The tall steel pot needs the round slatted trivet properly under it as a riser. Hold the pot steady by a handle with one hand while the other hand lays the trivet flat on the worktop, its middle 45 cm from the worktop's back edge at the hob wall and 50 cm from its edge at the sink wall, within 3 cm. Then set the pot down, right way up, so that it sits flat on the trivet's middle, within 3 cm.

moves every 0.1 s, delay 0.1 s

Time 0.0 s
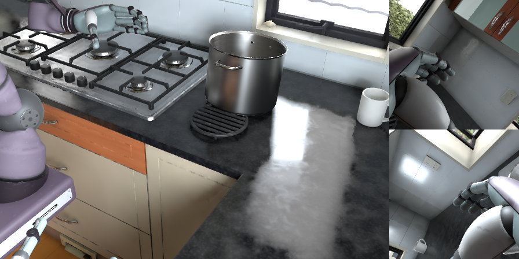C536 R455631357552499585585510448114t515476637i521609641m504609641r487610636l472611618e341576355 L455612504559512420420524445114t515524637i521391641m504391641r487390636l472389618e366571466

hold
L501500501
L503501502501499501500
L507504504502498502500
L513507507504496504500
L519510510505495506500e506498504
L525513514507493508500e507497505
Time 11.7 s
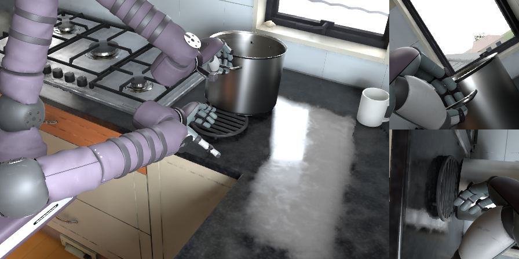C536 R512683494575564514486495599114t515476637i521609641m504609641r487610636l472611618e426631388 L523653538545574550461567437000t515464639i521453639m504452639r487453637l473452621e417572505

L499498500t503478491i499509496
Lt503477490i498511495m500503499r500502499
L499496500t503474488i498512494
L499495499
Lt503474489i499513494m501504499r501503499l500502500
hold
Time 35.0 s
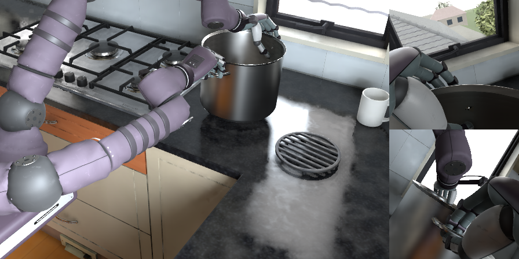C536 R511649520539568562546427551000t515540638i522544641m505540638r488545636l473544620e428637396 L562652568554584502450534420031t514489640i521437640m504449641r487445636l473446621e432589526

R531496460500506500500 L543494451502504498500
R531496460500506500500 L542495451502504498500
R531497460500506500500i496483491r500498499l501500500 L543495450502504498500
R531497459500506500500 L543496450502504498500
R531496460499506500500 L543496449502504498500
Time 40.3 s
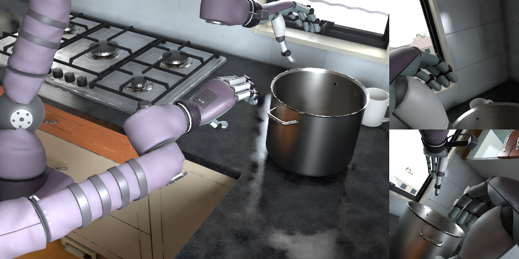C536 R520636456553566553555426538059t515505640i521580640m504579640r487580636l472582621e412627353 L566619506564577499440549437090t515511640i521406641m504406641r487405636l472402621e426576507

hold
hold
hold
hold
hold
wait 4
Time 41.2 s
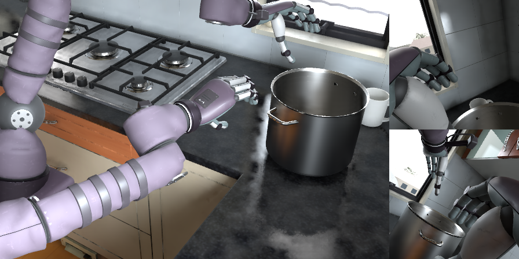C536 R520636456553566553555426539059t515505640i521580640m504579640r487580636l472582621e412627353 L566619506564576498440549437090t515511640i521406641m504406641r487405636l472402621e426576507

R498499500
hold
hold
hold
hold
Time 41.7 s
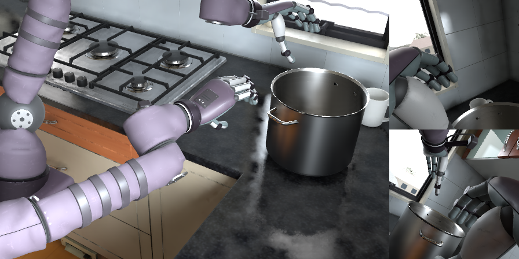C536 R520636456553566553555426539059t515505640i521580640m504579640r487580636l472582621e412627353 L566619506564576498440549437090t515511640i521406641m504406641r487405636l472402621e426576507

hold
hold
hold
hold
hold
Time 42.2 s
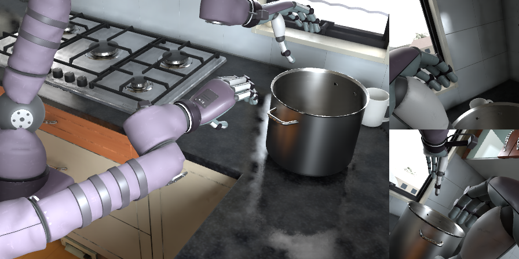C536 R520636456553566553555426539059t515505640i521580640m504579640r487580636l472582621e412627353 L566619506564576498440549437090t515511640i521406641m504406641r487405636l472402621e426576507

done
